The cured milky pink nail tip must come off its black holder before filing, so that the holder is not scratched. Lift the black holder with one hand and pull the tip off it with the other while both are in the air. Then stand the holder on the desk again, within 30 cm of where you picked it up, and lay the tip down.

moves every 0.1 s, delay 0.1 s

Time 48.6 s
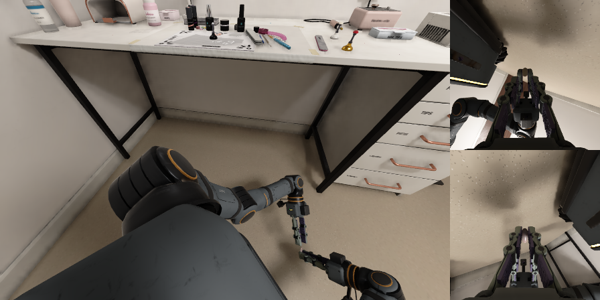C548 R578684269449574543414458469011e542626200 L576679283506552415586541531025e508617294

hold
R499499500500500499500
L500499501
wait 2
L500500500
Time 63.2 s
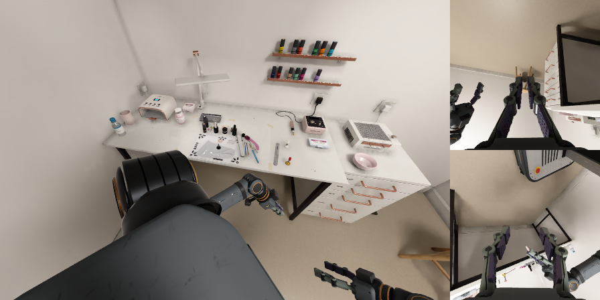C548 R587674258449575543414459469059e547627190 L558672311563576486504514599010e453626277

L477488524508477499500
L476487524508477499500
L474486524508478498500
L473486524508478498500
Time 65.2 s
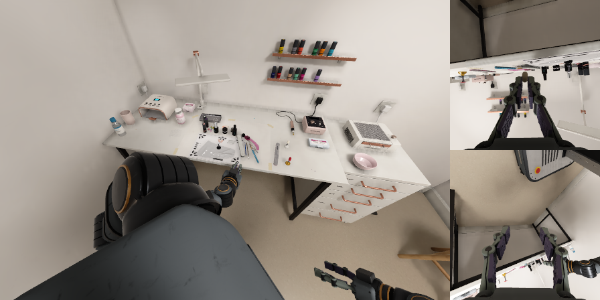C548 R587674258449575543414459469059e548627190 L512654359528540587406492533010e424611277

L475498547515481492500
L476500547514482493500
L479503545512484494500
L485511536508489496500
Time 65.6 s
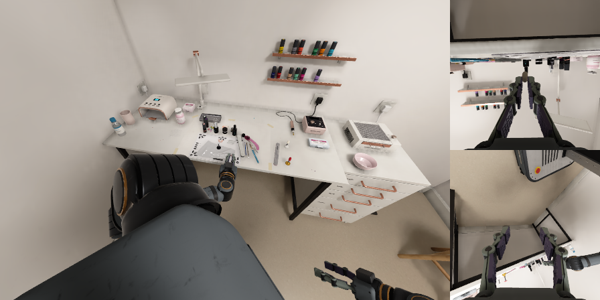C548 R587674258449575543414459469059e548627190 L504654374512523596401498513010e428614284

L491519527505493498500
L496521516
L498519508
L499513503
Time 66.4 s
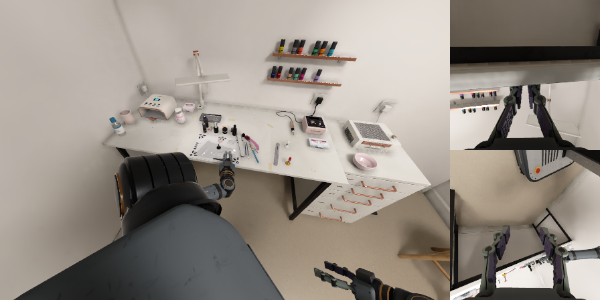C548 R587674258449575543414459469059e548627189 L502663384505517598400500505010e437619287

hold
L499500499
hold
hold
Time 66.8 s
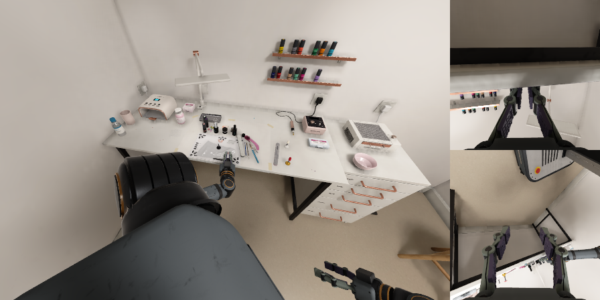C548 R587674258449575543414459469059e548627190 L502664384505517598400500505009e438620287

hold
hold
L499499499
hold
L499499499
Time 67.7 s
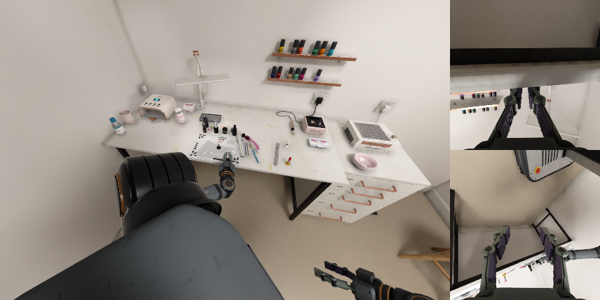C548 R587674258449575543414459469059e548627190 L501664383505517598400500505009e437619287

L500499499500500500509
hold
hold
L499492494
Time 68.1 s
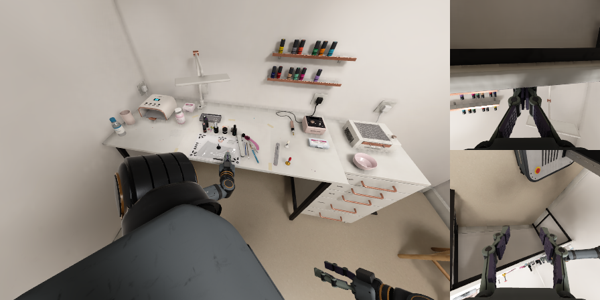C548 R587674258449575543414459469059e548627190 L501664383505518598400500505000e437619287

L499485489500500500540
L498475485496500500540
L497470485491499500540
L497466488486500500540
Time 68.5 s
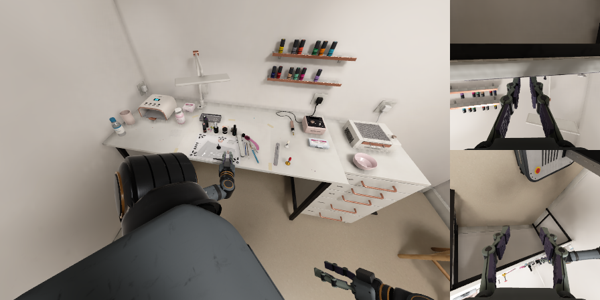C548 R587674258449575543414459469059e548627189 L501660381505519598400500505024e434618286

L498467491482500501537
L499468493480500501500
L499471493480500501500
L499476494482500501500
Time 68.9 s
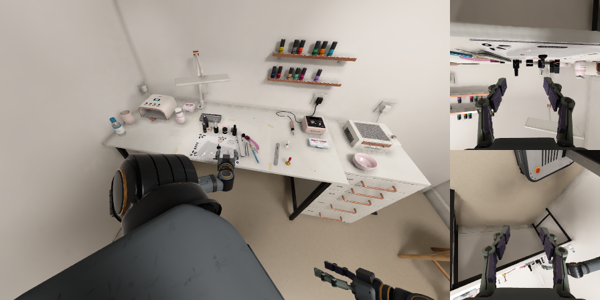C548 R587674258449575543414459469059e548627190 L500650378504536593400501504075e424607299

L499481494486500502500
L499488496
L499493497
hold
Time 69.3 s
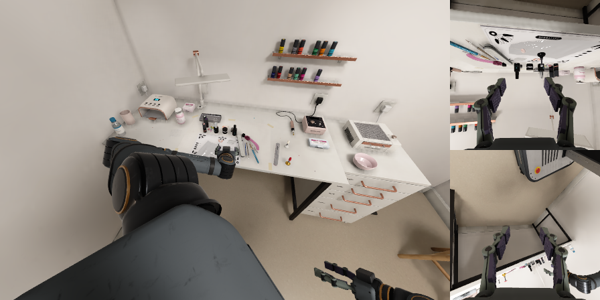C548 R587674257449575543414459469059e548626189 L500643376505552585400500505074e422585322

hold
L499498499500500500500
R500500499
hold
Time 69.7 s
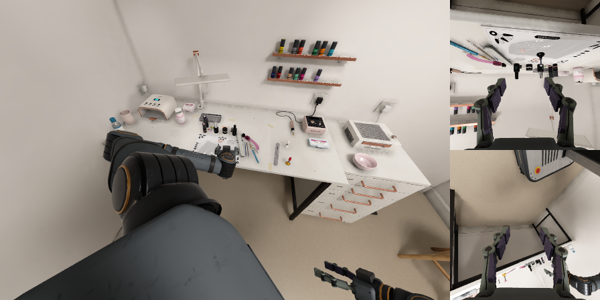C548 R587674258449575543414459469059e548627189 L500643376504553585400500505074e422583324

hold
hold
hold
hold
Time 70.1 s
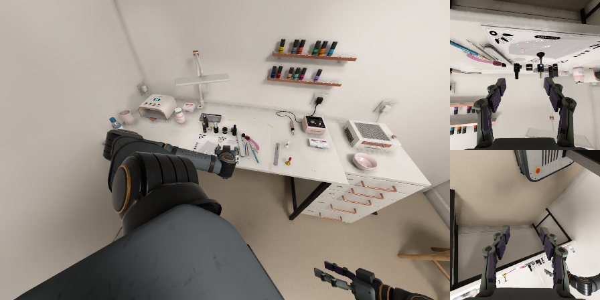C548 R587674257449575543414459469059e548627189 L500643375504553585400500505074e422583325

hold
hold
hold
hold
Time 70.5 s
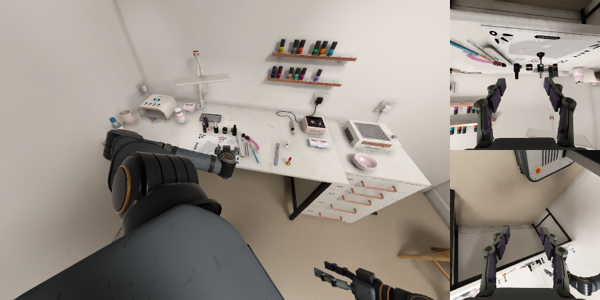C548 R587674257449575543414459469059e548627189 L500643375504553585400500505074e422583325

done
